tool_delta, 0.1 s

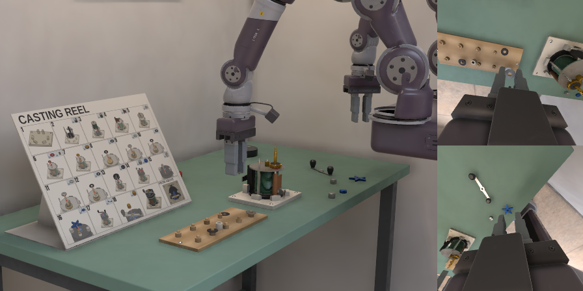R 414 327 1926, 1 100 -1, 98 0 19, 23. L 44 382 1524, 0 100 -1, 57 1 82, 23. Base. Camera 1348, 0 21 98, 100 -1 0

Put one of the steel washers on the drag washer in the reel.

R500500500500500500500 L497558477499500500496 B500500500
